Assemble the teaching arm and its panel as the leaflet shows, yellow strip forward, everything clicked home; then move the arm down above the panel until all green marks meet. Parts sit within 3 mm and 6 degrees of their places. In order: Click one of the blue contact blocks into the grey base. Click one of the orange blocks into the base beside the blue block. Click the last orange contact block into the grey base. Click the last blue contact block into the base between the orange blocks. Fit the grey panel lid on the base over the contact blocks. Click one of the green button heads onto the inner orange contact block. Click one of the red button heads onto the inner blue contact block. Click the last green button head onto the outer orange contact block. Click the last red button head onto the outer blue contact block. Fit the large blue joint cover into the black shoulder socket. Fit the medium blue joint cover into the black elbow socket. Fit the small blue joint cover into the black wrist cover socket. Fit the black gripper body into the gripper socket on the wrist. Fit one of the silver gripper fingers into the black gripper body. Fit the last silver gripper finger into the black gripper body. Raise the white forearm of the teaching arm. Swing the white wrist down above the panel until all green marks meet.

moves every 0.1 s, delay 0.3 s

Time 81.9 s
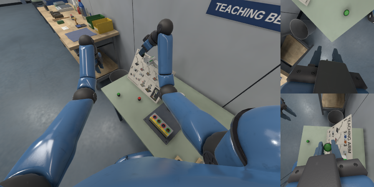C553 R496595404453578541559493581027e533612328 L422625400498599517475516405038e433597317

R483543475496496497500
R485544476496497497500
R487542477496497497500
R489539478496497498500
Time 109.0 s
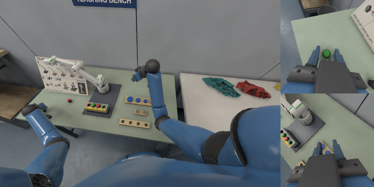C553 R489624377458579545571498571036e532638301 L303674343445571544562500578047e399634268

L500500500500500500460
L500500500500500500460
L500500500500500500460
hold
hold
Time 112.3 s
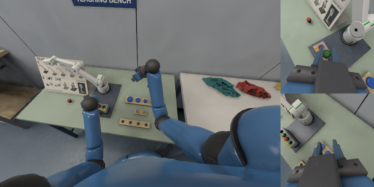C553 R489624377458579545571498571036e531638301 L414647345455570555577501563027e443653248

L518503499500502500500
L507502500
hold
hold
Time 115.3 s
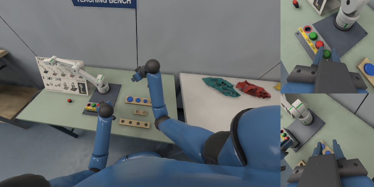C553 R489624377458579545571498571036e532638301 L428661344458571557580500560027e444654239

L501497500500500500510
L501497499500500500509
hold
hold
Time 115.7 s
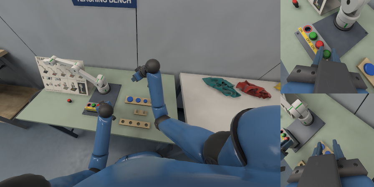C553 R489624377458579545571498571036e532638301 L428661344458571556580500560027e444654239

hold
hold
L500499499
L504494495
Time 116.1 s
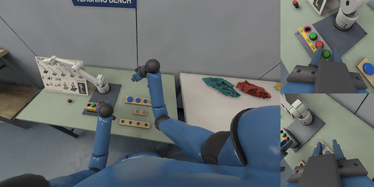C553 R489624377458578545571498571036e531638302 L428660344458571557580500560036e444654240

L508487490
L508486488
L505487490
L494490496499500499500
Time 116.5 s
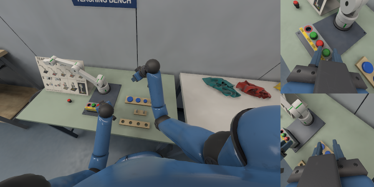C553 R489624377458579545571498571036e532638301 L431656341458571557580500560036e444654239

L482493503498500498511
L469496508497499498500
L459497512497499498500
L453499514497500498500
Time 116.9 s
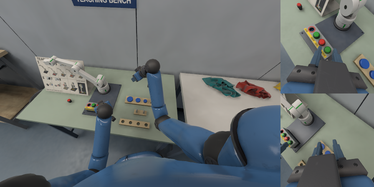C553 R489624377458578545571498571036e531638302 L426652340459573555580500560036e444654241

L451501514497500498500
L450504515497499498500
L449506515497499498500
L450508515497500498500
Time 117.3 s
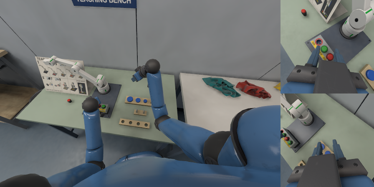C553 R489624377458578545571498571036e532638301 L405652346462577551580500560047e440652250

L450510514497500498500
L450511514497500498500
L451512514497500498500
L451513513497500498500
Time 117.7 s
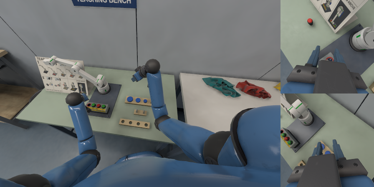C553 R489624377458578545571498571036e532638301 L382657353465581547580500560047e432649260

L451513513497500498500
L455513513497500498500
L461514512497500498500
L471512510497501498500
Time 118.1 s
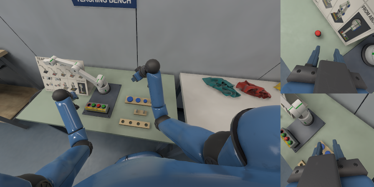C553 R489624377458578545571498571036e532638301 L362662358467584543580500560047e420643270

L481509507
L491505504
L498501501500500500500
hold
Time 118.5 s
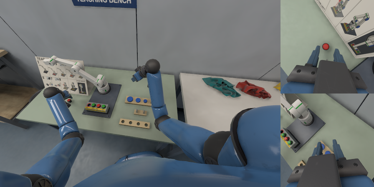C553 R489624377458579545571498571036e532638301 L349667362471587540580500559047e412636276

hold
L500506502
L499511504
L498511505
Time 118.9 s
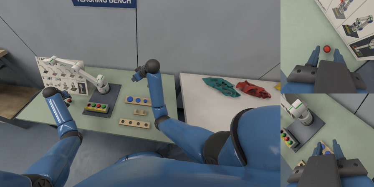C553 R489624377458578545571498571036e531638301 L348668363471587540580500559047e411636277

L497510505
L497509504
L497508503
L498504502
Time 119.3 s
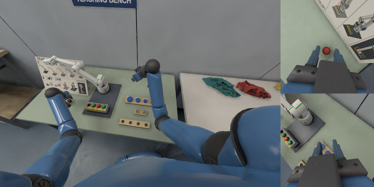C553 R489624377458579545571498571036e532638301 L347673365471587540580500559047e411635277

L500501500500499500500
hold
hold
L500499500500500500460
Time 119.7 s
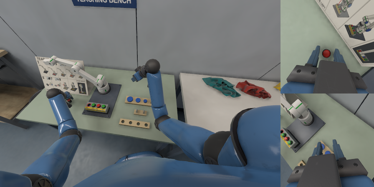C553 R489624377458579545571498571036e532638301 L346675366470587540580500560047e410635278

L500500500500500500460
L500500500500500500460
hold
L500499500500500500464
hold
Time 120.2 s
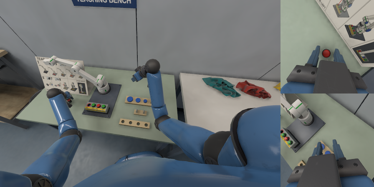C553 R489624377458579545571498571036e532638301 L346675366470587540580500560029e410635278

L500498500
L500490500
L500481499
L501476499
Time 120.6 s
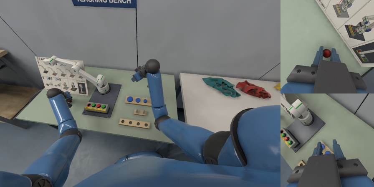C553 R489624377458579545571498571036e532638301 L346675366470587540580500560027e410634278

L503476499
L512479496
L522482493
L534483489
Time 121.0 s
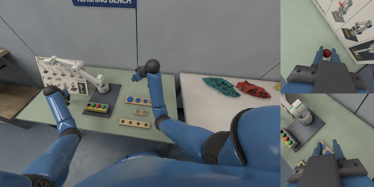C553 R489624377458579545571498571036e532638301 L347664365470587540580500560027e410634279

L544483486
L548484485
L549485484
L550486484
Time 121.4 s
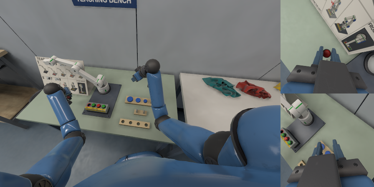C553 R489624377458579545571498571036e532638301 L361657361470587540580500560027e417639275

L550487484
L547489484
L542492485
L533497489
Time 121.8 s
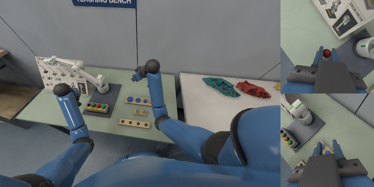C553 R489624377458579545571498571036e532638301 L386650353470586540580500560027e427645269

L522502493
L511502496
hold
hold
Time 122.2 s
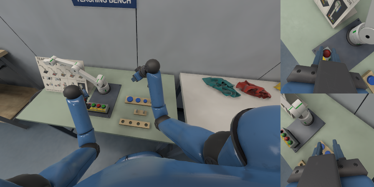C553 R489624377458578545571498571036e531638302 L398649348470587540580500560027e433647265

hold
L500506500
L500512500
L500515500
L500516500
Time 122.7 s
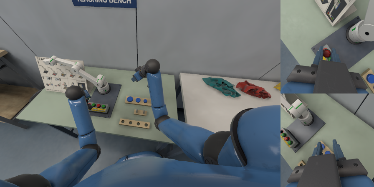C553 R489624377458578545571498571036e532638301 L398650348470587540580500560027e434648264

L500513500
L500510500
L500509499
L500509499
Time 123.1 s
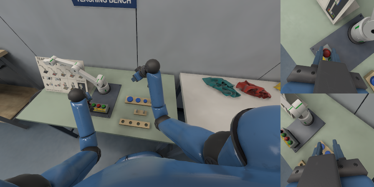C553 R489624377458579545571498571036e532638301 L398657349470587540580500560027e435649261

L500510500
L500508501
L500504500
hold
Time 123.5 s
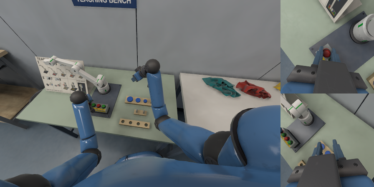C553 R489624377458578545571498571036e531638302 L398661348470587540580500560027e436650259

hold
hold
L499505501
L499507502
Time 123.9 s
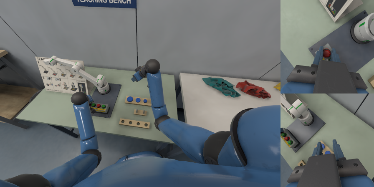C553 R489624377458578545571498571036e531638302 L398661348470587540580500560027e436650258

L499508502
L498509503
L498510503
L498509503
L499506502
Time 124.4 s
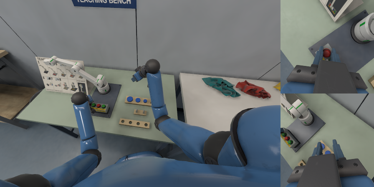C553 R488624378457578545571497571036e531638302 L398662349470587540580500560027e435650259

L499503501
L500500501
L500497500
hold
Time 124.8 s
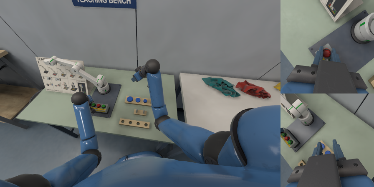C553 R489624377458578545571498571036e531638302 L398662349470587540580500560027e435650258

hold
hold
L500497500501500501510
L500497500501500501509
L500497500500500500500
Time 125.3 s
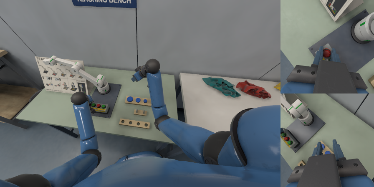C553 R489624377458579545571498571036e532638301 L398662348470587540580500560027e436650258

hold
hold
hold
R503496501501501501500 L502496498
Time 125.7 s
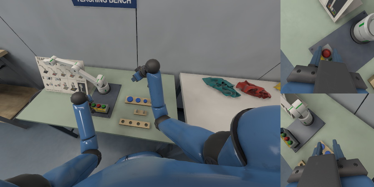C553 R489624377458578545571498571036e531638301 L398661348470587540580500560036e435650259

R508488502503502502500 L504488495
R515478503505504503500 L506483492
R522469504507505504500 L507483492
R526463505508506505500 L511486495
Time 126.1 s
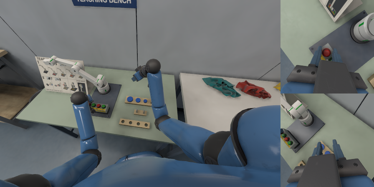C553 R491620378457576549572497569036e532638302 L400657347470587540580500560036e436650259

R528459506509507506500 L516491501500498500500
R530457506510508507500 L524494507500497500534
R531456506511508507500 L534497511500497500500
R530458506510508506500 L541499513500496500500
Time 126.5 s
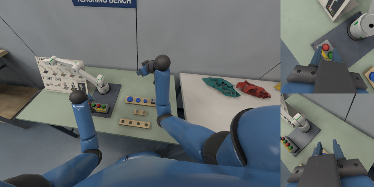C553 R503603380457565562579495561036e536636306 L406652346469587540579500562036e437650260

R527462505509507505500 L544500515499496500500
R522468503508505504500 L546502516499496500500
R516477502506504503500 L546504516500496500500
R510486502503503502500 L546506514500497500500
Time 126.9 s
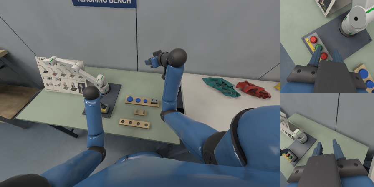C553 R516585383459551576586494550036e542632312 L424652352467587537575501566062e442648265

L546508513500497499500
L546510512501497499500
R500500500 L546512511501496500500
L546514510500496500500
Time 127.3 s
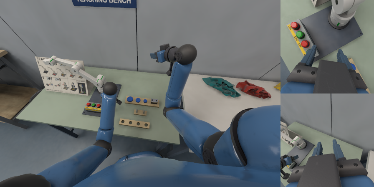C553 R519580383461547579588494547036e544630315 L442654358465587535572501570070e450645270

L546514510500497499500
L543515509500497499500
L538515508501496500500
L530514507501496500500
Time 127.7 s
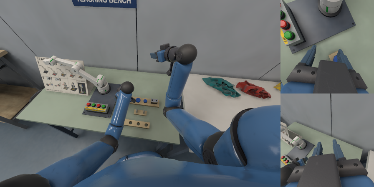C553 R519580383461547579588494547036e544630315 L463661363463587533567501574070e459642275

L520513506500497499500
L511509504
hold
hold
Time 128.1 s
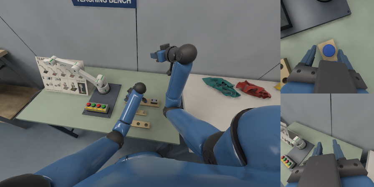C553 R519580383461547579588494547036e544630315 L477668366460586531562500578070e466638279

hold
L500500500
hold
hold
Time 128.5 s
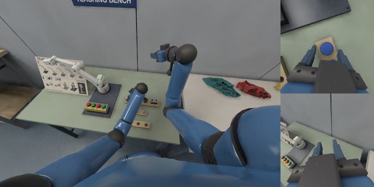C553 R519580383461547579588494547036e544630315 L478668366461587531563500578070e466638279

R501500500
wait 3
L498505501500499500500
L495510503
L495511504
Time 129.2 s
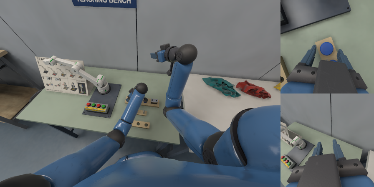C553 R520580383461547579588494547036e544630315 L478668366461587531563500578070e466638279

L495509503
L495508503
L496508503
hold
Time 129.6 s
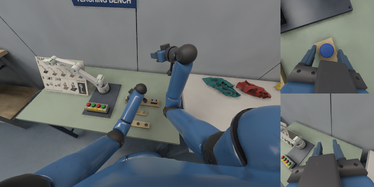C553 R520581383461547579588494547036e544630315 L476673368461587531562500578070e465638279

L500501500
hold
hold
hold
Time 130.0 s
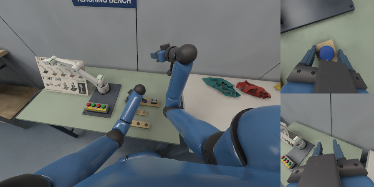C553 R520580383461547579588494547036e544630315 L475675369461587531562500579070e465638279

hold
L500500500500500500460
L500500500500500500460
L500499500500500500460
L500499500500500500460
L500499500500500500460
L500500499500500500490
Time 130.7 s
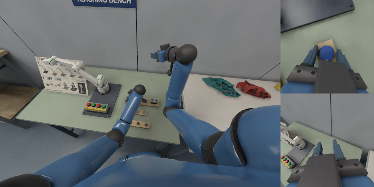C553 R520580383461547579588494547036e544630315 L475675369461587531562500579051e465638279

L500495499500500500490
L500487500500500500490
L500481500
L499479500
L498483500502498499500
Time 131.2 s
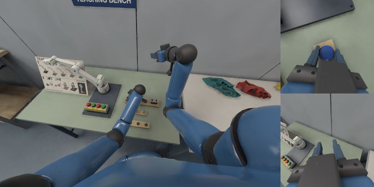C553 R520581383461547579588494547036e544630315 L475672369461587531562500578050e465638280

L495490500504496497500
L491495501506495494500
L487495501508493492500
L484495501510491490500
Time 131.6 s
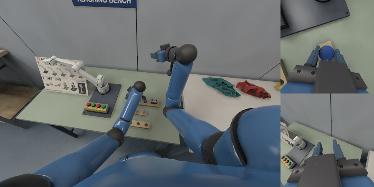C553 R520580383461547579588494547036e544630315 L473665369462587532560496580050e464638280

L482495501511491489500
L480494502511491489500
L479495502511490489500
L479495501511490489500
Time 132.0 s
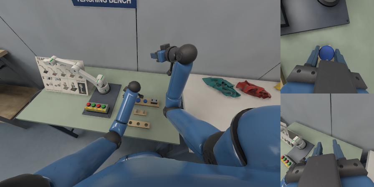C553 R520580383461547579588494547036e544630315 L468663369469586540549479585050e459642275

L479495500511491490500
L478495500511491490500
L477495501511490489500
L477495501511490489500
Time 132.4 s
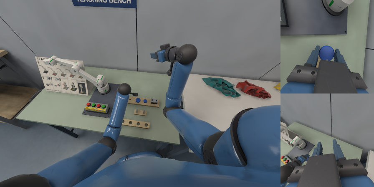C553 R520581383461547579588494547036e544630315 L457661370478583552529455585050e452646269

L477495500511490489500
L477495500511490489500
L477495500511491489500
L477494500511491489500
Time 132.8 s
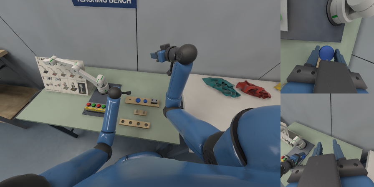C553 R520580383461547579588494547036e544630315 L448659370483577561509440579050e447649263

L476494500511490489500
L476494499511490489500
L476494499511491490500
L476494500511491490500
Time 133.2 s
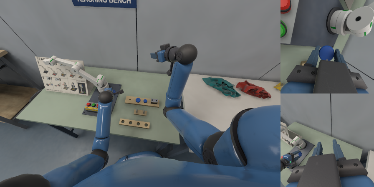C553 R520580383461547579588494547036e544630315 L436656370486568572483427566050e444651256

L477495499511490489500
L477494499511490489500
L477494499511491489500
L477494500511491489500
